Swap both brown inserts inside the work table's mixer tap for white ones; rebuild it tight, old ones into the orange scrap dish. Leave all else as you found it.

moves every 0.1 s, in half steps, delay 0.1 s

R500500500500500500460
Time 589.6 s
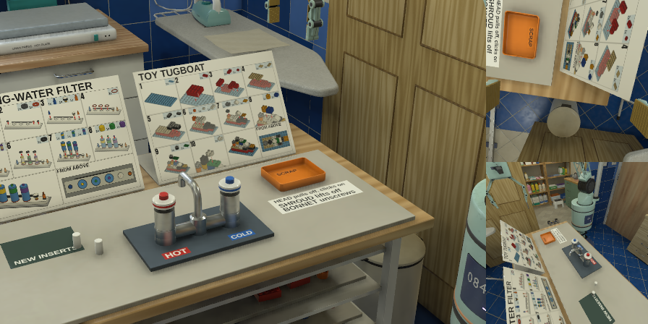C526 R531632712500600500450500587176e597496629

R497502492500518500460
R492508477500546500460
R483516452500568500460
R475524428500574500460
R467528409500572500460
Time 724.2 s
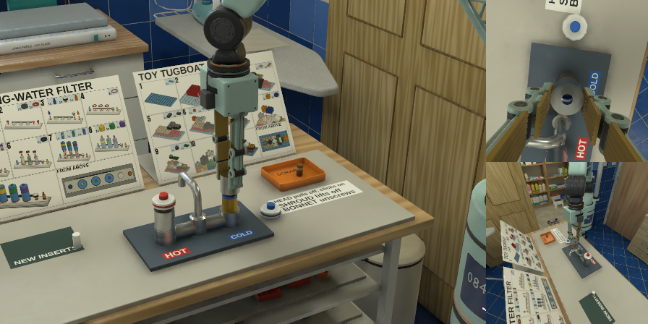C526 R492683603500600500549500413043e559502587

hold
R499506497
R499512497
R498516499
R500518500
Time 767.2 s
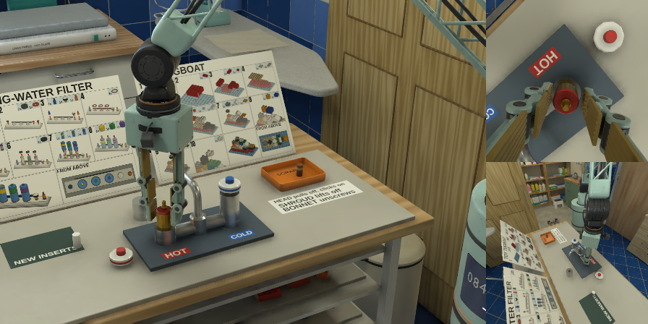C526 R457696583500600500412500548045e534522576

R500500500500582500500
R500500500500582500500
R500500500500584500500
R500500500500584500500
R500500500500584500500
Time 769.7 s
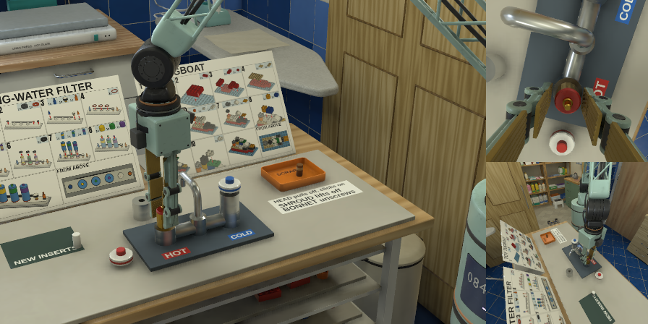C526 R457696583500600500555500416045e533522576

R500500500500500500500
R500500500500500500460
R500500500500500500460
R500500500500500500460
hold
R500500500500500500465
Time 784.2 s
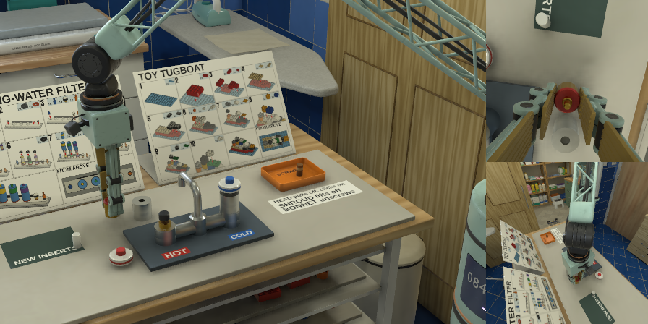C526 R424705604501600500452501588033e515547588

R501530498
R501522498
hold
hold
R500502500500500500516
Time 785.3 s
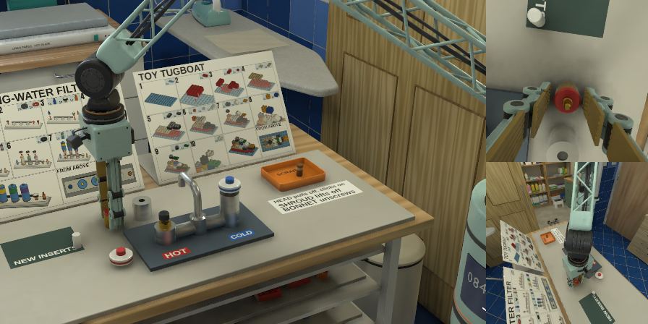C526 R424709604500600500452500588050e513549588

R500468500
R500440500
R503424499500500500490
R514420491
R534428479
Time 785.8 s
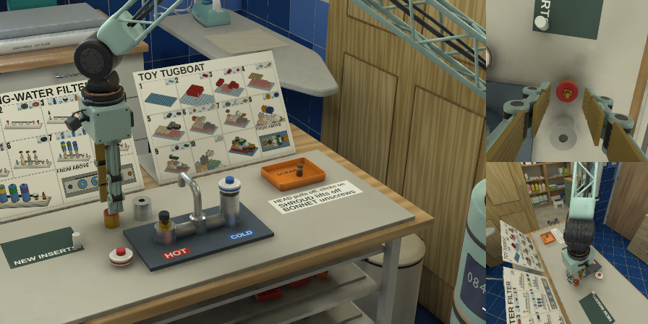C526 R425697604499600500452499588050e517543588

R559450461
R581466448
R594484443
R594492443
R589502445
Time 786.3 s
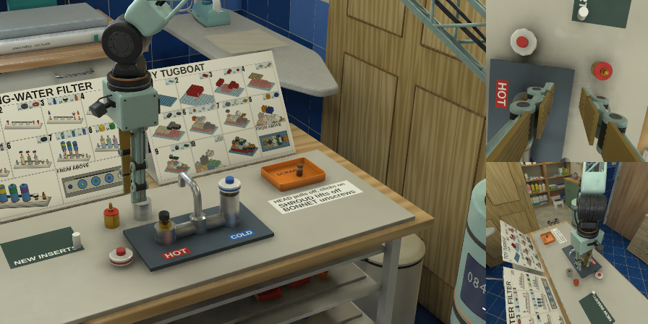C526 R445687591498600501452498588040e533522580

R577510453
R554522468
R532532480
R512532492
R505524498
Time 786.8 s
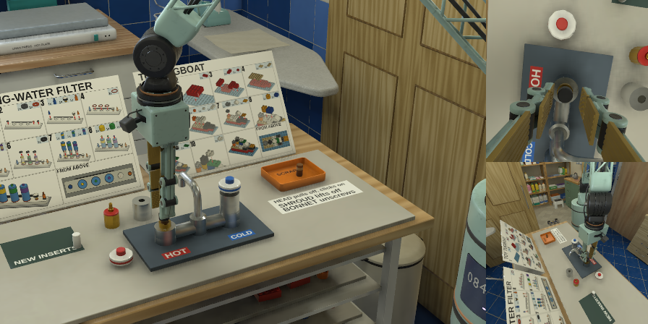C526 R457692583499600501452499588040e536519575

R499512502
hold
hold
R500500500498500499460
hold
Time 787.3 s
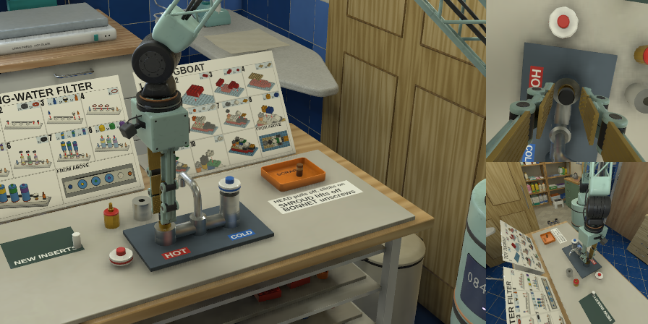C526 R457694583500600500452500587040e535520576

R500500500500500500500
hold
hold
hold
hold
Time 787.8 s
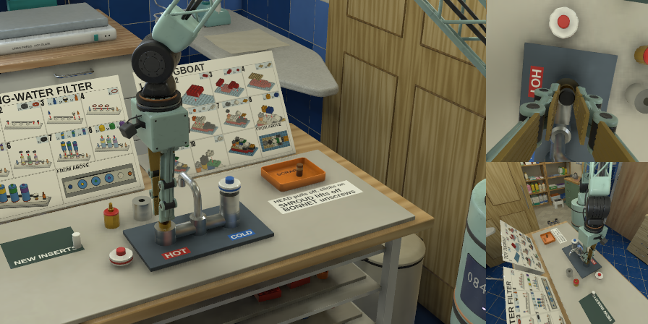C526 R457694583500600500452500587022e535520576

hold
R500488500
R500474500
R492456503
R479452509
R451466519
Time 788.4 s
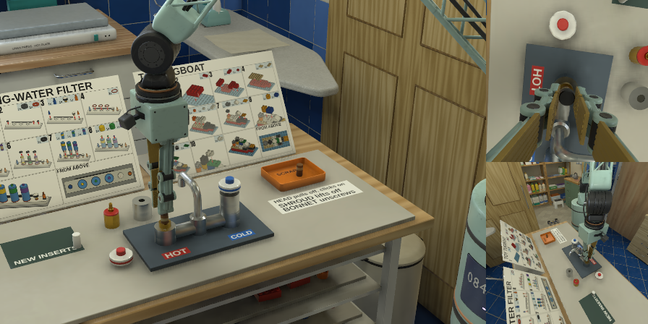C526 R456688584499600500452499587022e537518576

R431492528
R433532527
R451562519
R475584509
R490588503
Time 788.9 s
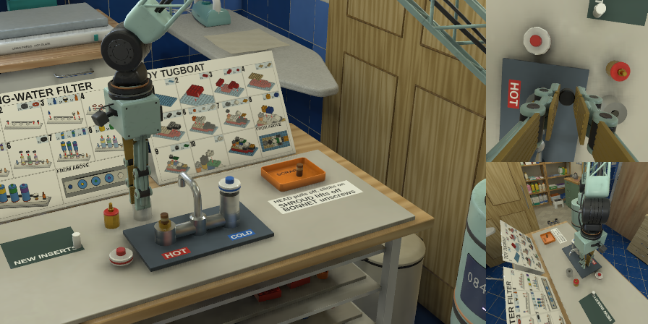C526 R442694589502600499452501588022e527529580

R500574500
R503556499
R503536499
R500524500
R500512500
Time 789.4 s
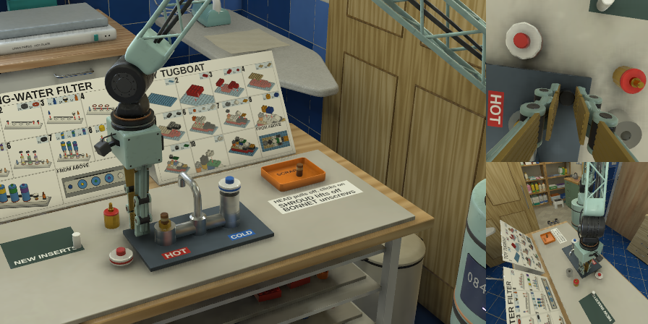C526 R442707589500600500452500587022e522536580

hold
hold
R500500500500500500517
hold
hold
hold
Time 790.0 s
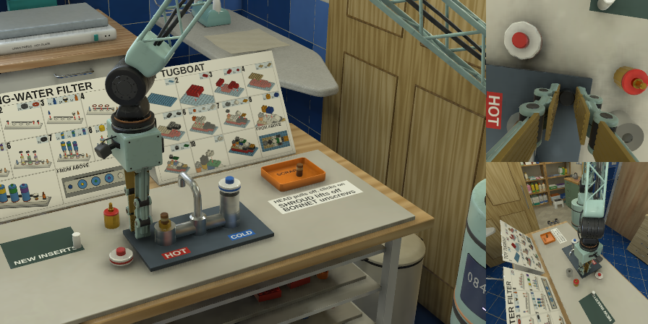C526 R442708589500600500452500587035e521536580

hold
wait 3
R500488500
R500472500
R500446500
R500430500500500500496
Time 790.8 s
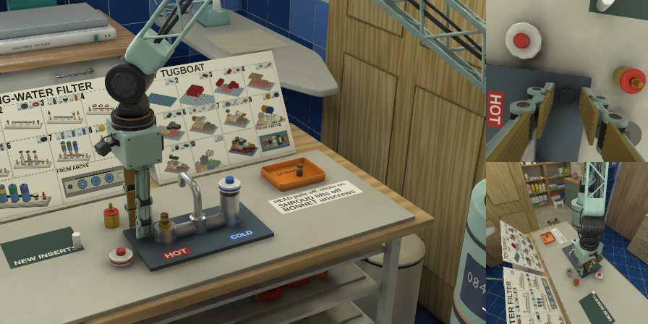C526 R442704589500600500452500587039e524533580

R503422499
R510428496
R531450487
R556472477
R568496471
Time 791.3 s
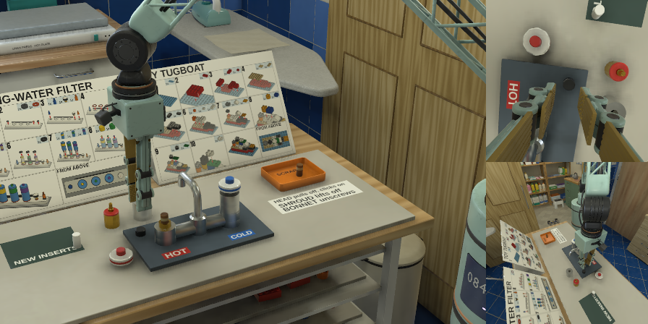C526 R445688588499600500452499587035e532524579

R560514474
R539530483
R517538494
R504534500
R500526500
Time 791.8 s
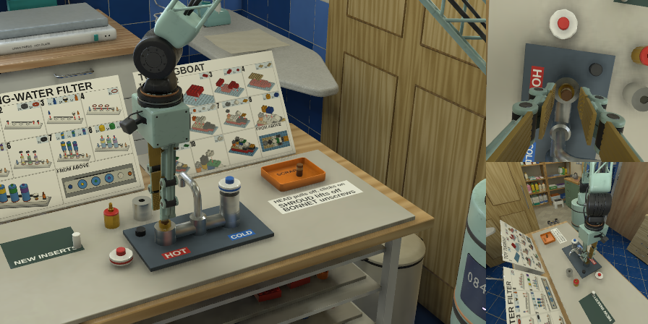C526 R457693583499600500452499587035e535520576

hold
hold
hold
R499500502500500500465
hold
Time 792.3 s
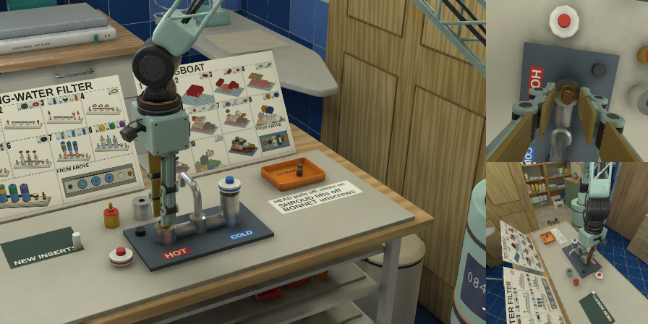C526 R457695583500600500452500587035e534521576

hold
hold
hold
hold
hold
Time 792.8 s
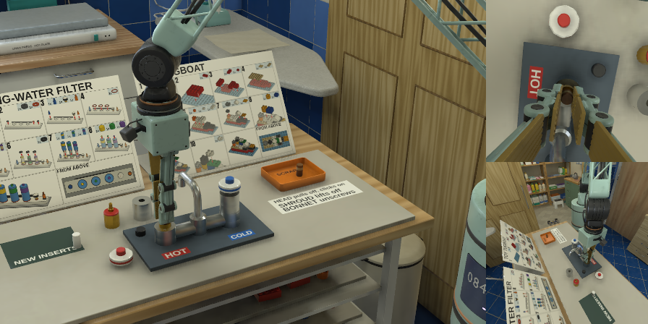C526 R457696583500600500451500587015e534521576

hold
R500490500
R500478500
R500464500
R500448500
R501428503
R505410504
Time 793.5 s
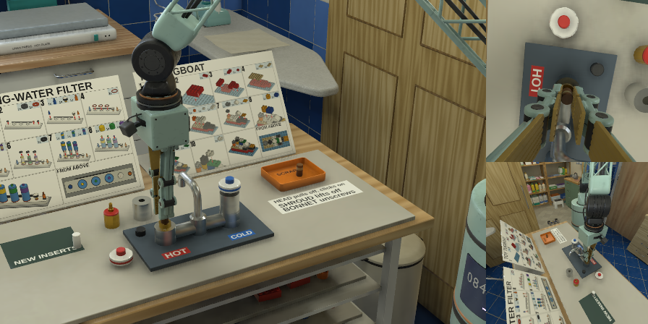C526 R457689583499600500452500587015e539517576

R516402515
R529402531
R547426554
R562460570
R573500581
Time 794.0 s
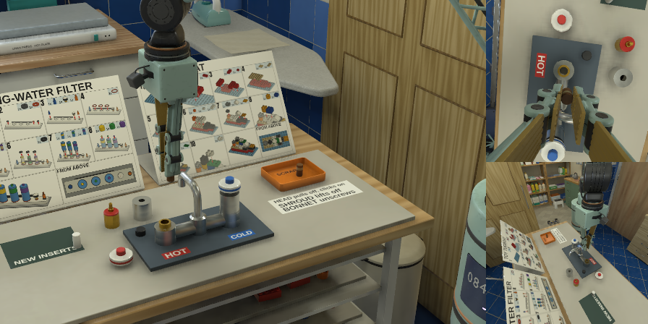C526 R464667591498600500451499587015e555504580

R578522585
R577536587
R577536587
R578536585
R578536585
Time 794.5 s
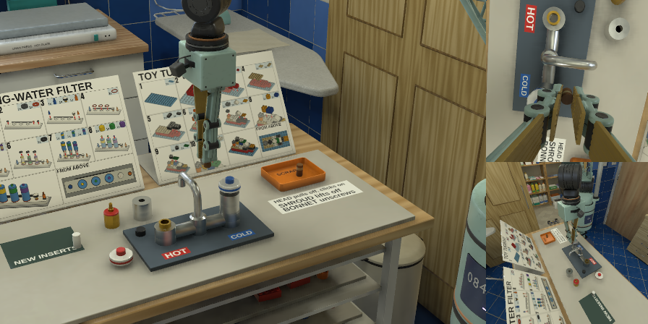C526 R483672613499600499451500587015e562501593

R577538587
R577536587
R577538587
R578536585
R577538587
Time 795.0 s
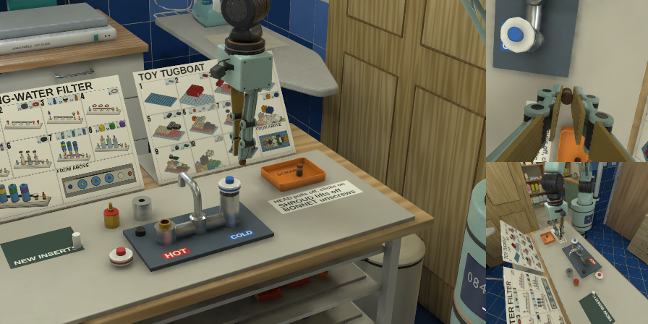C526 R501681633499600499452501587015e566501604

R577538587
R577540587
R575546582
R563558568
R546568551
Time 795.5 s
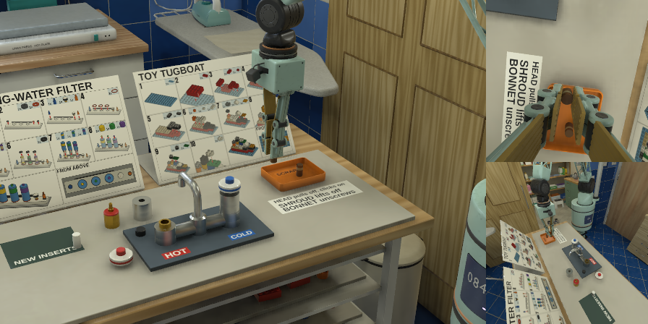C526 R522692656498600498452501587015e571506624

R525566529
R509556510
R500540500
R498526499
R501512498
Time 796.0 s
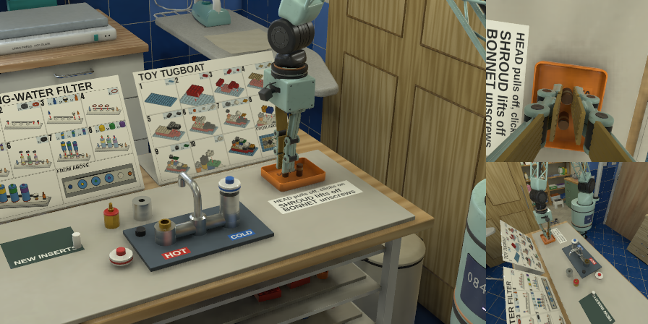C526 R527705661500600500452500587015e565513631

R500506500
hold
hold
R500502500500500500521
hold
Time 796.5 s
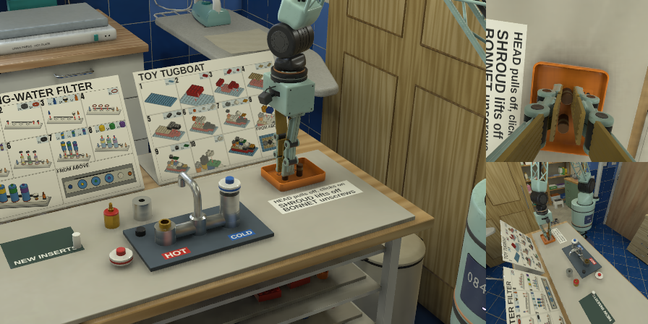C526 R527706661500600500452500587015e565514632

hold
hold
hold
hold
hold
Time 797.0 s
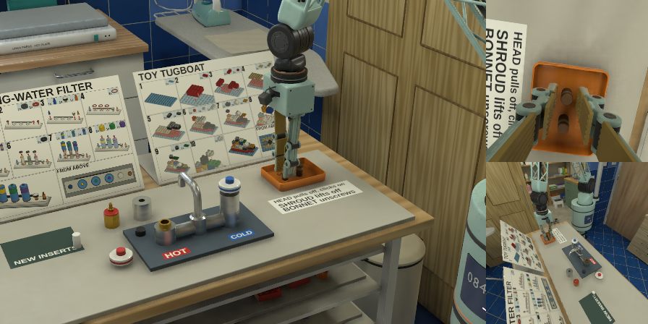C526 R527707661500600500451500587036e564514632

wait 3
R500484500
R500464500500500500508
R499432497
R493410495
R481394488
